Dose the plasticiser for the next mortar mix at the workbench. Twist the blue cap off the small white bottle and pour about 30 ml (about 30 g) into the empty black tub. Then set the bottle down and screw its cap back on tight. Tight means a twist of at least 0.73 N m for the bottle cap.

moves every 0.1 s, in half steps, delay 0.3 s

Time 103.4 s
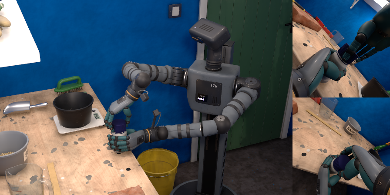C527 R472717602500600499403500475045t502518623i523577625m504580625r487573621l473576609e483684674 L464728606403500524524511597026t517470621i521427624m504431622r488422622l474419608e581724619

R500496503500500500500t500499500i500501500m500501500l500501500 Lt500501500i500499500m500499500r500499500l500499500
Rt500499500i499502500m500502500r500502500l500502500 Li500498500m500498500r500498500
Rt501499500i499502500m500503500r500503500l500503500 L506498499t499500500i500498500m500497500r500497500l500497500
R506496499t501499499i500503500m500503500r500504500l500504500 Lt499501500i500498500m500496500r500496500l500497500
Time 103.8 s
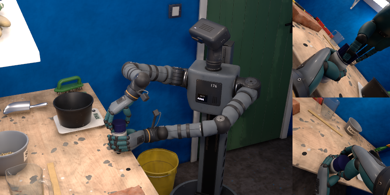C527 R472717602500600500404500472048t501516623i524578625m505580625r487573621l473576609e483684674 L464728606403500523522511597029t518473622i522426624m504431622r488422622l474419608e581724619

R504482501t506492500i499508500m500508500r500508500l500508500 Lt498512502i500491501m500490502r500492500l500493500
R504464501t511486500i499513500m500513500r500513500l500512500 Lt497523502i499483501m500484502r500487500l500493500
R505446504t512486501i498514500m500514500r500514500l500512499 L503496502t497531501i499478500m500480502r500484500l499491498
R507432508499500504500t507493501i499508500m500508500e520466493 Lt499521500i499485500m500483501r500487500l499493498
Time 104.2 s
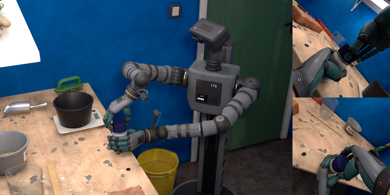C527 R472716602500600500404500473052t502514623i523580625m505583625r487576621l473579609e483684674 L464728605402499520520511597034t518474622i522423624m504428622r488419622l474416609e581724620

R515428516498502513500t503499501i499501500m500501500e519462501 Lt500509500i500495500r500494500l498493497
R524430528495504521500t501502501i499497500m500497500e515460513 Li500502500r500500499
R528438536494506525500m500496500e515454523 Lm500498500
R527448537494506525500t501501500i500498500m500496500e517454527 Li500501500r500501500
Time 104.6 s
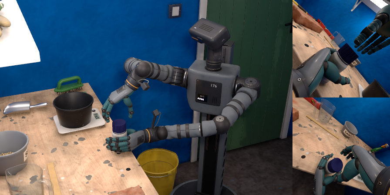C527 R473703603497600499404497473081t514500624i522595625m504597626r487591621l473593608e486678673 L464728605402499520520511597086t515504624i521400625m504406625r488401622l473405607e581725620

R523460529495504521500e518462523
R517474520498502513500e517472515 L507498500
R510488510500502507500e509486504 L520496497l499496498
Re504496498 L535496493
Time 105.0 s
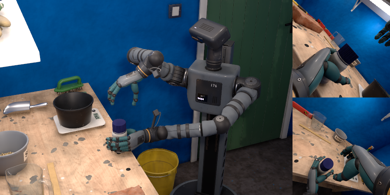C527 R477690610479598495405478478075t515502624i521592625m504593626r487592621l473593608e489668679 L464728605402499520520511597086t515504624i521403625m504403625r488402621l473405607e581725620

L549494491l499497499
L559494491
R503498502 L562494491
L562490491
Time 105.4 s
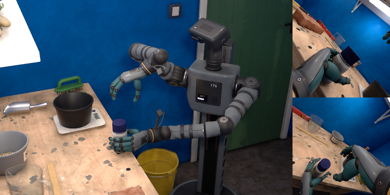C527 R478688612474596494406474479075t515502624i521591625m504592626r487592621l473593608e491664682 L469728604402499520519511597086t515504624i521403625m504403625r488402622l473404607e584724617

L558478493
L554464495
L547448500
L540440502
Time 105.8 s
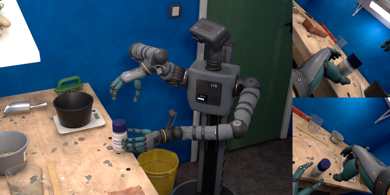C527 R478688612474597494406474479075t515502624i521591625m504592626r487592621l473593608e491664682 L482726602402499520519511597086t515504624i521403625m504403625r488402622l472402606e597724610

L530448503
L520464503
L512480501
hold
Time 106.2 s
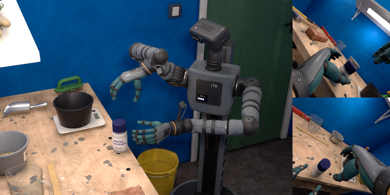C527 R478688612474597494406474479075t515502624i521591625m504592626r487592621l473593608e491664682 L492715601402499520519511597086t515504624i521403625m504403625r488402622l472402606e607717605

hold
hold
hold
hold
